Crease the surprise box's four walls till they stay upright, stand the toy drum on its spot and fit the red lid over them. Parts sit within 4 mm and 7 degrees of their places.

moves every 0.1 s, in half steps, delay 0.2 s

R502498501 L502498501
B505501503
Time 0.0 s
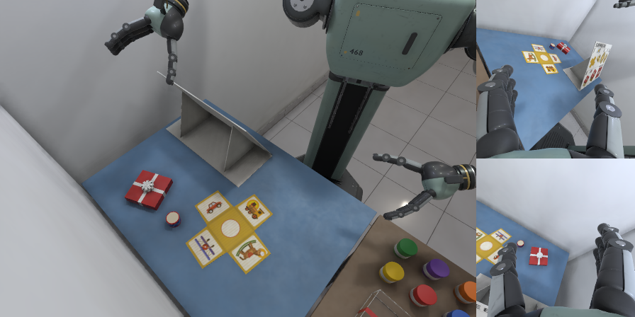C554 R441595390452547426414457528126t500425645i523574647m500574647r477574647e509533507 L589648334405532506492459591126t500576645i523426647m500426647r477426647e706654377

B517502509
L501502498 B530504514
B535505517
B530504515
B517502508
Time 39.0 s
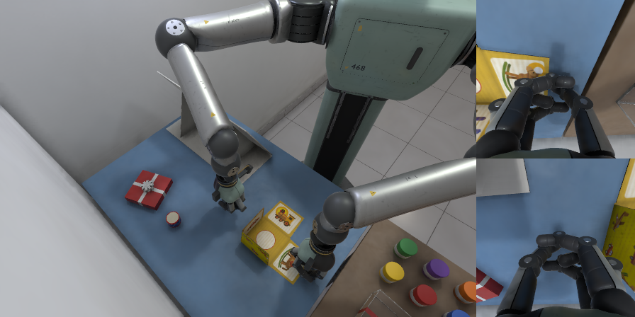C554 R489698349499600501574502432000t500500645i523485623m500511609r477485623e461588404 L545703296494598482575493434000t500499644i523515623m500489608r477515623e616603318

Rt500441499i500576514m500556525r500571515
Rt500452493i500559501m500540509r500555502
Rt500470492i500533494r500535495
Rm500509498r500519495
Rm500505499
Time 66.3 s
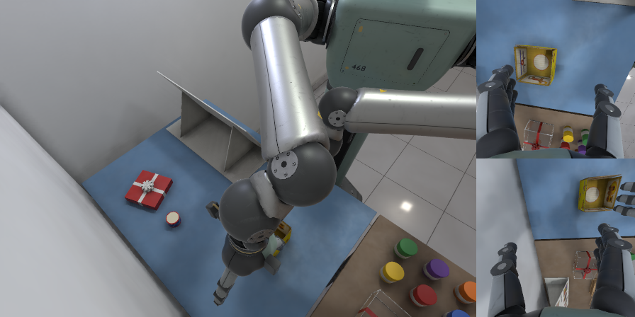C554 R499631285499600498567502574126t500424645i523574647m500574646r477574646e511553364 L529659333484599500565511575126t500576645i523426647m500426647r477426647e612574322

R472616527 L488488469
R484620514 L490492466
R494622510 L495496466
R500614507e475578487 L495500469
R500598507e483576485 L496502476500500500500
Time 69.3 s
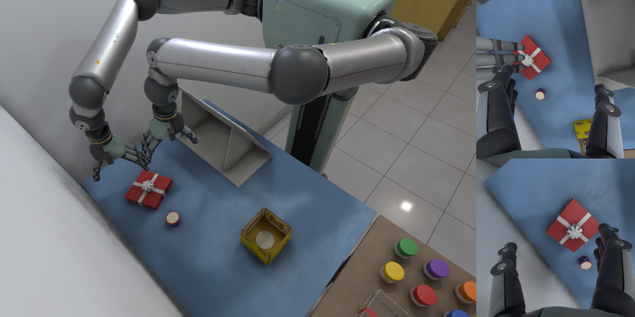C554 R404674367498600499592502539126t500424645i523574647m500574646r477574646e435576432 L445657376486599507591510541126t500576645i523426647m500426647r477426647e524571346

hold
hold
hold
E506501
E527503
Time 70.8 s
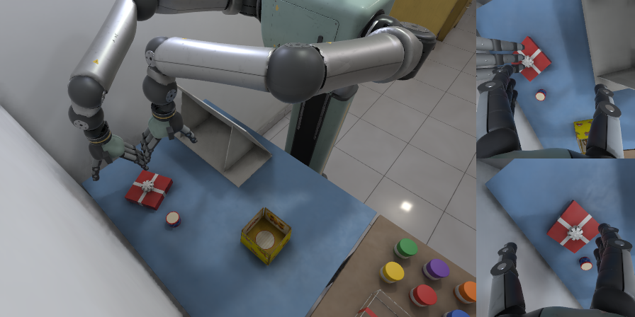C554 R403674367499600499592502539126t500424645i523574647m500574646r477574646e435575432 L445657376486599507591510541126t500576645i523426647m500426647r477426647e524571346

hold
hold
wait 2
R513494501498508501500 L523496480498504501500t500496500i500503500m500503500r500504500
R525492503494518502500 L543494456497508499500t500493500i500507500m500507500r500507500
R533500503491528501500 L554500429497512499500t500490500i500510500m500510500r500510500
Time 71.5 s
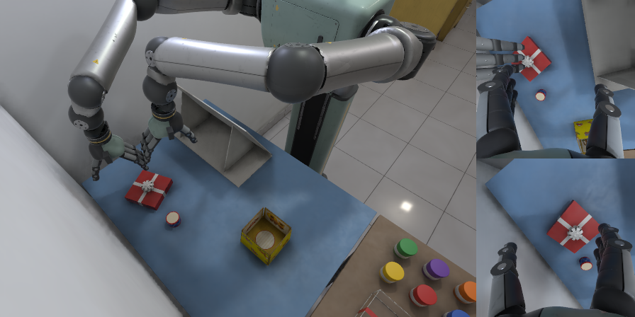C554 R404674367498600499592502539126t500424645i523574647m500574646r477574646e435575433 L445657376486599507591510541126t500576645i523426647m500426647r477426647e525571344

R535514503490536499500 L554512413494516499500t500489500i500510500m500510500r500510500
R533524503490538499500 L530532407492520498500t500490500i500510500m500510500r500510500e529506467
R528524503488538500500 L504550410492524498500t500492500i500510500m500510500r500510500e505516490
R527526504487540499500 L479566419492524498500t500494500i500511500m500511500r500511500e480532510
R524530504486540497500 L462574434493522497500t500494500i500511500m500511500r500511500e460546530
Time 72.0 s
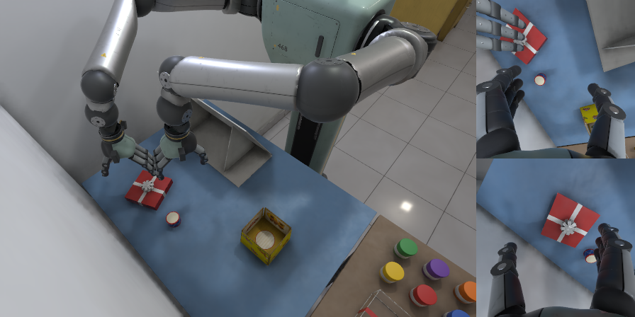C554 R411677367497600493599504513126t500424645i523574647m500574646r477574646e430578440 L456660357487599504595511528106t500563646i523439647m500439647r477440647e534571333

R521532503486538497500 L455580448493522497500t500494500i500509500m500509500r500504500e444556550
R518534503488536496500 L454582461493520500500t500493499i500504500m500504500r500504500
R514532503491528497500 L463572476494514502500t500492499i500503500m500503500r500504500
R508524502494518499500 L480552487496506500500t500500499r500502500
R507512500497510499500 L492528495498502501500t500490500i500508499m500508499r500507499
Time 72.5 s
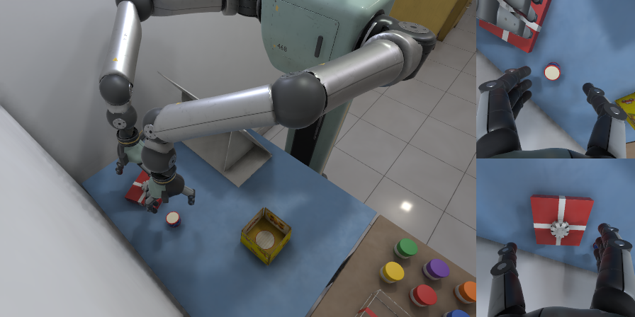C554 R417687368494598482596501473126t500424645i523574647m500574646r477574646e426587449 L444683339490600501599510505082t500553646i523453647m500453647r477452647e522586344

Lt500499500i500501500m500501500r500501500
Lt500496500
Lm500497500
hold
R501498502
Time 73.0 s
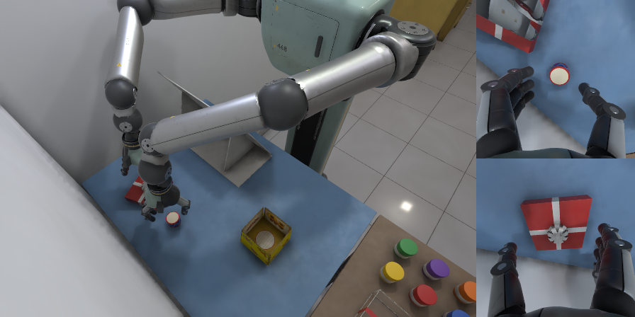C554 R417689368493598481594500466126t500424645i523574647m500574646r477574646e426588450 L442688337490599500599510503074t500548645i523456647m500456647r477455647e520590347

R502498503 L504498502t500499500
R502498503
hold
hold
hold
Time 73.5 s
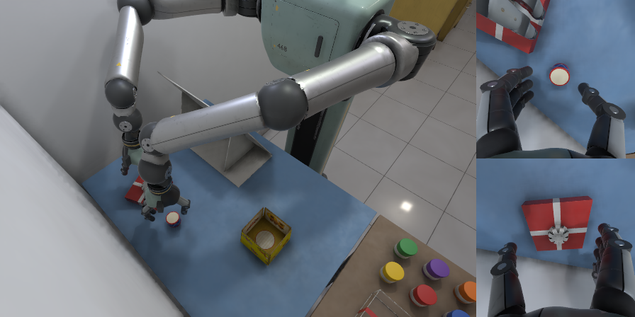C554 R417689368493598481594500467126t500424645i523574647m500574646r477574646e426588450 L442688338490599500599510503074t500547645i523456647m500455647r477455647e520590347

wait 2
R505514497 L507524500t500497500i500503500m500504500r500503500
R507530493 L508550497t500495500i500505500m500505500r500505500
R507534493 L506554498m500505500
R506528494 L504538500t500496500i500505500m500505500r500505500
R503528498 L504524502t500495500i500505500m500505500r500505500
R503528501 L504512502t500495500i500505500m500505500r500505500
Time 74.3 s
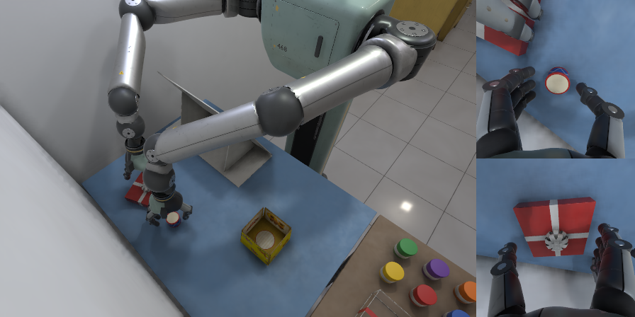C554 R418696367493598481594500467126t500424645i523574647m500574646r477574646e427592448 L442699337490599500599510503065t500543645i523460647m500460647r477460647e519597348

R503524501 L506506501t500495500i500505500m500505500r500505500
R503514501 Lt500495500i500505500m500505500r500505500
R503506501 L504498500t500495500i500505500m500505500r500505500
Lt500495500i500506500m500505500r500505500
Lt500495500i500506500m500505500r500505500
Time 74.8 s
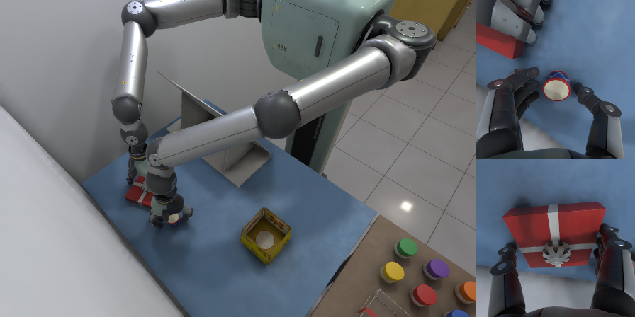C554 R418702367493598481594500467126t500424645i523574647m500574646r477574646e427596446 L442701337490599500599510503052t500537645i523467647m500467647r477467647e519599349

Lt500495500i500506500m500505500r500506500
R503498501 Lt500495500i500506500m500505500r500506500
Re502496489 Lt500494500i500506500m500505500r500506500
Lt500499500i500506500m500501500r500506500
Li500506500r500506500
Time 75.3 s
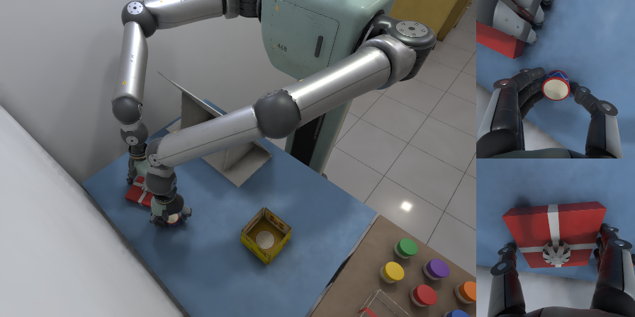C554 R418702367493598481594500466126t500424645i523574647m500574646r477574646e427595446 L442701337490599500599510503041t500531645i523476647m500473647r477475647e519599349

Rt500501500i500498500m500498501r500497501 Li500506500r500506500
Rt500505500i500495500m500494501r500494501 Li500506500m500501500r500506500
R503498501m500494500r500494500 Li500506500r500506500
Rt500504500i500496500r500495500 Li500506500r500506500
Rt500503499i500496499m500497499r500496499 Li500501499r500503499
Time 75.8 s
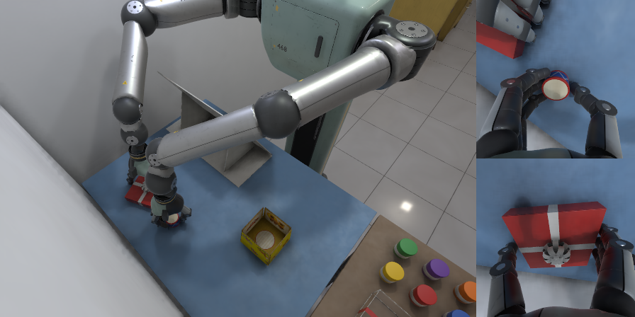C554 R418702367493598481594500467123t500428645i523570647m500569647r477569647e427595446 L442701337490599500599510503042t500532645i523484647m500472647r477483647e519599349

Rt500503500m500496500r500495500 Lt500494499i500502499m500503499
Rt500499500i500496500m500495500r500499500 Lt500489497i500503498m500505498r500503498
Rt500501500i500499500m500499500r500499500 Lt500486496i500506498m500506498r500505498
Rt500507502i500498501m500498501r500497501
Rt500513503i500496501m500497501r500494501 Lt500489497m500507499
Rt500513504i500494502m500494502r500493502
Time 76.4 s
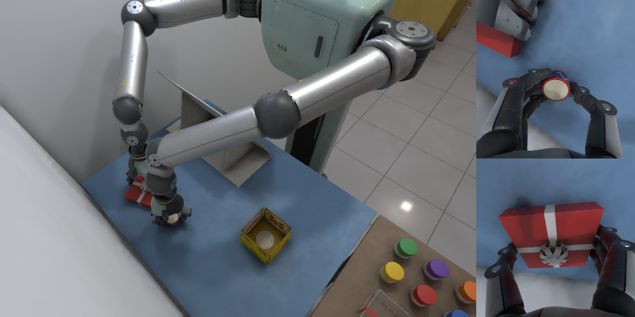C554 R418702367493598481594500467119t500428645i523565646m500565646r477565646e427595446 L442701337490599500599510503039t500530645i523486647m500473646r477485647e519599349

Rt500512503
Rt500512503i500492502m500492502r500491502
hold
Rm500493501
hold
hold
hold
R504498500
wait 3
Lt500495501i500497500m500503501r500501500
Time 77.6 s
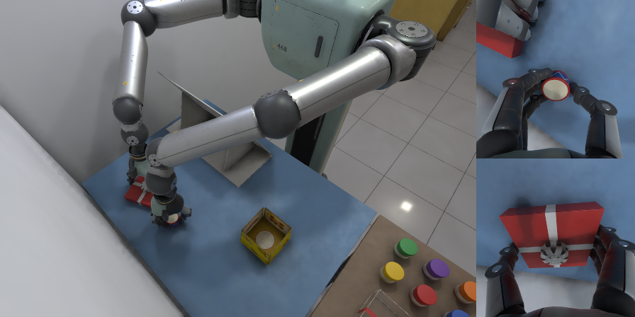C554 R418702367493598481594500467117t500431645i523565647m500565647r477565647e427595446 L442701337490599500599510503039t500530645i523486647m500473647r477485647e519599349

Lt500496502r500501500
Lr500501500
Li500498499
Li500500499r500502499
Li500502499m500504500
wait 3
R503492501 L506494501
